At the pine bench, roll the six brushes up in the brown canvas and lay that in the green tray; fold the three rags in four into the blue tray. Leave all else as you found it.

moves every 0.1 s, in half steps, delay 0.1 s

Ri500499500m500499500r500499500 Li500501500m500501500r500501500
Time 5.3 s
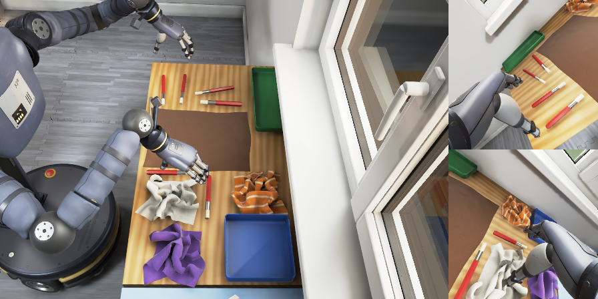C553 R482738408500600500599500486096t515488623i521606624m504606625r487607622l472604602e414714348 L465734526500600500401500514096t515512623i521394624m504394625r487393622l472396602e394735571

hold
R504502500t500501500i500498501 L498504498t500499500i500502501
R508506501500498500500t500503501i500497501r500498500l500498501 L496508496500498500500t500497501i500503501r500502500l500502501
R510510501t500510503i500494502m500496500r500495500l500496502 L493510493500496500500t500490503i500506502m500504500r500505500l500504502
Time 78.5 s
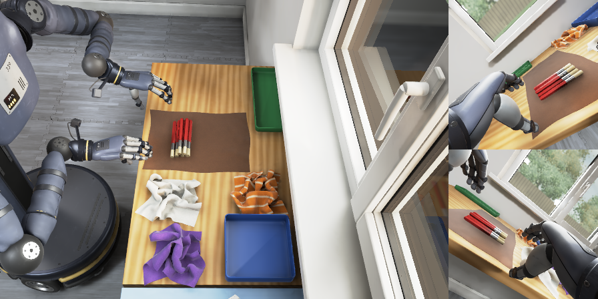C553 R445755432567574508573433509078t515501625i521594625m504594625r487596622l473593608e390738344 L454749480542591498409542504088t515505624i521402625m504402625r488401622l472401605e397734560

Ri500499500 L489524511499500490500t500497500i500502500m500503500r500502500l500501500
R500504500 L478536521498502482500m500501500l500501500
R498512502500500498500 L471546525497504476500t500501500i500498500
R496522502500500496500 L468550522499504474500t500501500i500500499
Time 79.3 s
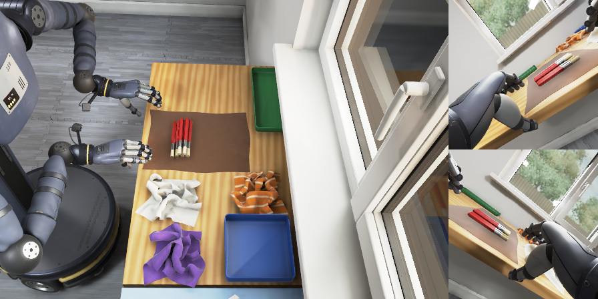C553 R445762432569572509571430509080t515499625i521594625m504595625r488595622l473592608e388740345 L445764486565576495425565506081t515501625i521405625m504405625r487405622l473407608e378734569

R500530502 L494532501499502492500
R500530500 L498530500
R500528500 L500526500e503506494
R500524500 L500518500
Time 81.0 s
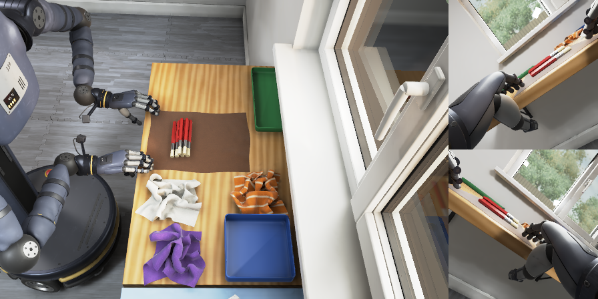C553 R445775433570571508571430509080t515499625i521594625m504595625r488595622l473592608e385744347 L444775487570571493429571506081t515501625i521405626m504405625r487405622l473407608e375737568

R500502500
hold
L500500498
hold
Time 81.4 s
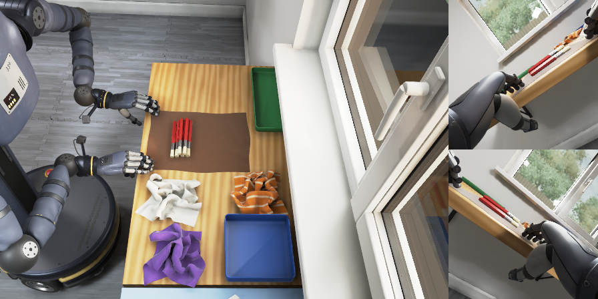C553 R445775433570571508571430509080t515499625i521594625m504595625r488595622l473592608e385744347 L444775487570571493429571506081t515501625i521405626m504405625r487405622l473407608e375737568

L500500500
hold
L500502500
R500502500 L500504500
R500504500 L500504500
L500504500i500501500m500501500
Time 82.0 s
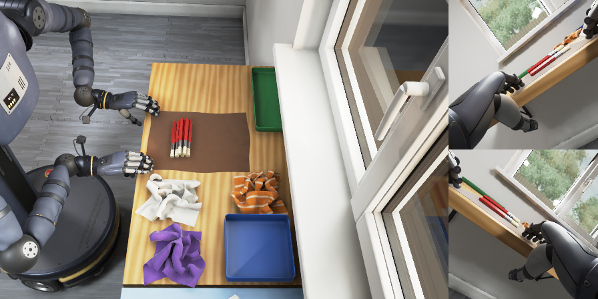C553 R445775433570571508571430509081t515499625i521594625m504595625r488595622l473592608e385744347 L444776486570571493430571506081t515501625i521405626m504405625r487405622l473407608e375737567

R500504500
Lm500502500
R500504500500500500500 Li500502500
Rm501498501
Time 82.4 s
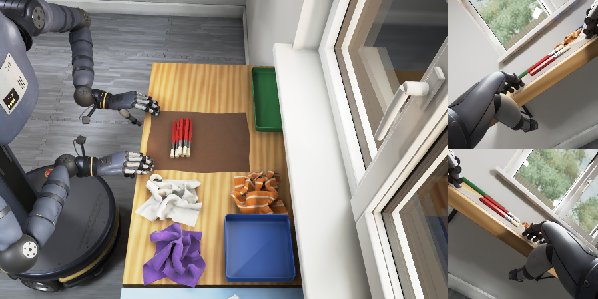C553 R445776433570571508570429509081t515499625i521595625m504596625r488595622l473592608e385744347 L444776486571570493430571506082t515501625i521404625m504404625r487405622l473407608e375737567

Ri500499501 Lm500503500
Li500502500
Ri500498501m500497500
R500502500m500496500 L498504500i500503501m500503501
R498502500i500497500 L496504500
R494502501m500496500 L490502501m500504501
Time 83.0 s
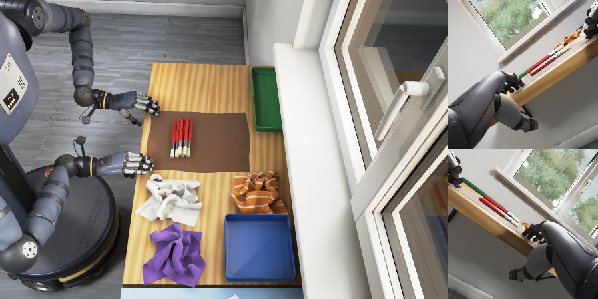C553 R445776433570570508570429509082t515499625i521595626m504596626r488595622l473592608e385744347 L444776486571570493430571506081t515501625i521405625m504404625r487405622l473407608e375737567

R490502499 L486502500
R486502500m500496500 L484504500i500504500m500505500
R486502500m500496500 L484504500
R486504500i500497500m500496500 L484504500
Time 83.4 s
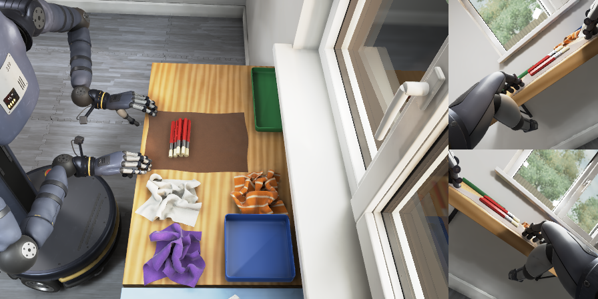C553 R443776433570571508570429509081t515499625i521595625m504595625r488595622l473592608e384745347 L441776486571570493430571506081t515501625i521405625m504404626r487405622l473407608e373737568

R486504500m500496500 L484504500m500505500
R484504500 L482504500
R484502500m500495500 L482504500
R486502500 L484504500i500504501
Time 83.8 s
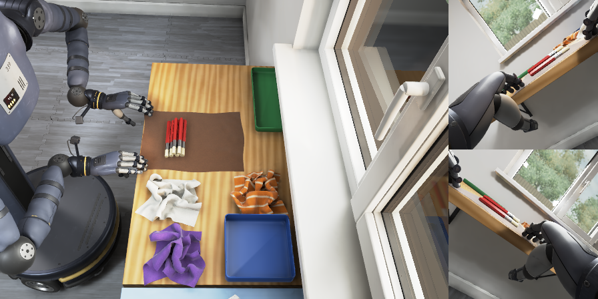C553 R439776433571570508570429509081t515499625i521594625m504595625r488595622l473592608e382745347 L438776486571570493430571506081t515501625i521405625m504405625r487405622l473407608e372737568

R486504500e500500500 L486504502
R486504500 L488504501m500505500
R488504501i500498501 L492504501
R492504501
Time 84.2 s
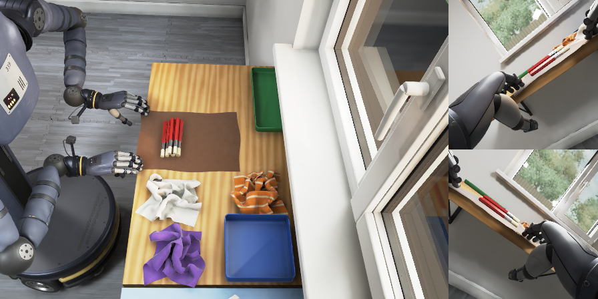C553 R436776433571570508570429509080t515499625i521594625m504594625r488595622l473592608e381746346 L435776486571570493430571506081t515501625i521405625m504405625r487405622l473407608e370737568

R494504501
Rm499496500 Li500504500m500505499
hold
hold
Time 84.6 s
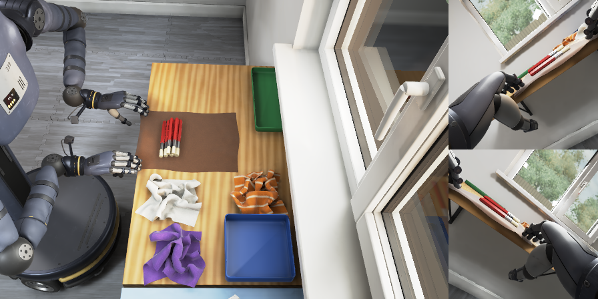C553 R435776433571570508570429509081t515499625i521595626m504594625r488595622l473592608e381746346 L434776486571570493430571506080t515501625i521406625m504406625r487405622l473407608e370737568

Rm500496500 Lm500505500
hold
R500502498t500502500i500499500m500498500r500495500l499499500 Lt500499500i500503501m500503501l499498499
R500500498t500507501i500497500m500497500r500494500 L500502500
R502496500t500501500i500499500m500499500r500497500l499501500 L502498500502500502500t500498500m500502500r500506500l500502501
R506494499t500510500i500495500m500496500r500498500l499502499 L506496499t500491500i500507500m500504500r500507500l500502501
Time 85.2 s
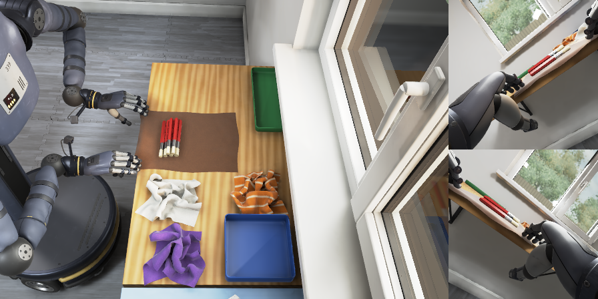C553 R435775433570571508570429509077t515503625i521594625m504594625r488590622l473588609e381746346 L434775486571570494430571506079t515500625i521406626m504406625r487405622l473408608e370737568

R506492499500500502500t500499499i500498500m500497500 L506494499t500496500i500504500m500505500r500504500l499500500
R506494499t500499500m500499500r500498500 L506494501500500502500i500503500l500499500
R504496502t500509500i500494500m500495500r500495500l500497501 L504496500t500492500i500504500m500504500r500504500l500503500
R504496502t500502500i500498500m500497500r500498500l500498501 L504496500t500499500i500501500r500502500l500501500
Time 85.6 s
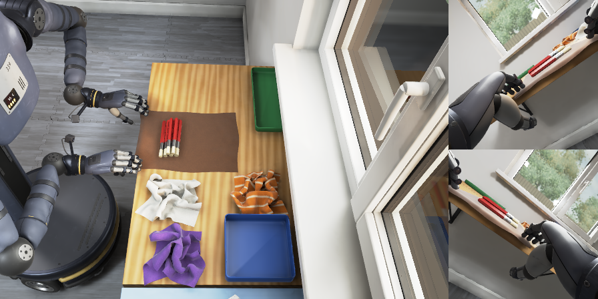C553 R436774433570571508571430509073t515504625i521591626m504591625r488589622l472591608e381745346 L435774486570571494429570507069t515495625i521410626m504411625r487411622l473410609e371737568

R504496502t500502500i500496500m500495500r500497500l500497501 L504496500t500497500i500504500m500504500r500504500l500503500
R504496500t500500499m500499500r500496500l500496500 L504496500t500499500i500501500m500501500r500504500l500503500
R504496500t501512499i500493500m500497500 L504496500t500488499i500506500m500503500
R504496500t500503500i500496500m500495500 L504496500t500497500i500504500m500504500l500502500
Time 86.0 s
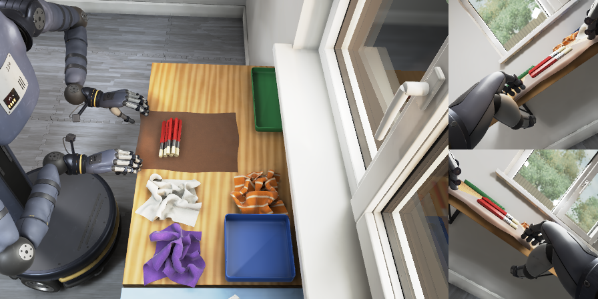C553 R437773433570571508571430509063t515509624i521586626m504587625r488584622l472585609e382745346 L436774486570571494429570507062t515490625i521414626m504414625r487416622l473415609e371737568

R504496502t500503500i500496500r500497500l500497500 L504496500t500498500i500504500m500505500r500503500l500503500
R504496502i500497500m500495500r500497500 L504496500t500501500i500501500m500501500r500504500l500504500
Rt500503500i500495500m500495500r500495500l500496500 L504496500t500488499i500505500m500501500
R502496500t499500500i500499500m500498500r500496500l500496500 Lt500499500i500502500m500502500l500502500
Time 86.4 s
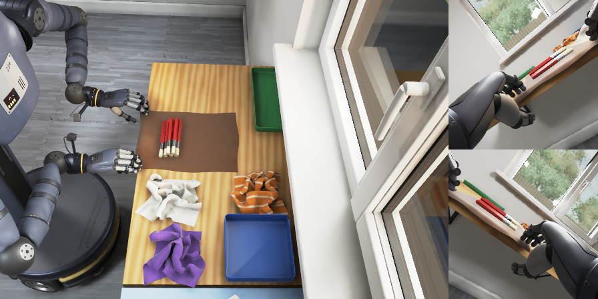C553 R438773433570571508571430509052t515514624i521581626m504581625r488580622l472582609e382745346 L437773486570571494429570507053t515485624i521418626m504418625r487420622l473419609e372737568

R504496500t500512498i500494499m500497499r500495500l500495500 L504498500t500497500i500505500m500505500r500504500l500504500
R504496502t500501500i500497500m500498500r500497500l500498500 L504496500i500505500
R504498502t500504500i500495500m500495500r500496500l500496500 L504496500t500497500i500505500m500505500r500505500l500505500
R504496500i500496501 L504496502i500505500m500505500r500504500
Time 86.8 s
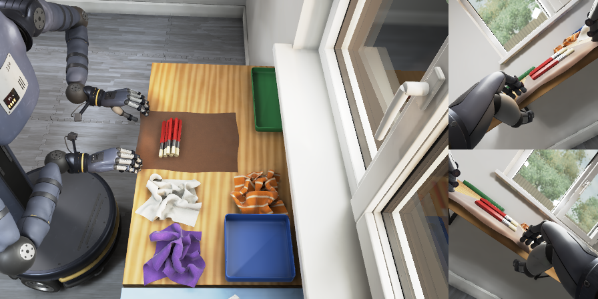C553 R439772433570571508571430509042t515520624i521576625m504577625r488575622l472578609e383745346 L438772486570571494429570507043t515481624i521424626m504422625r487424622l473423609e372736568

R504496500t500503500i500495500m500495500r500496500l500495500 L504496500t500496500i500506500m500505500r500505500l500504500
R502496500t500504500i500496500m500495500r500497500 L504496500m500505500l500503500
R502496502i500495499r500495500l500496500 L504498500t500496500i500505500m500505500r500505500l500504500
R504496502t500504500i500496500m500495500 L504498500t500496500m500505500l500503500
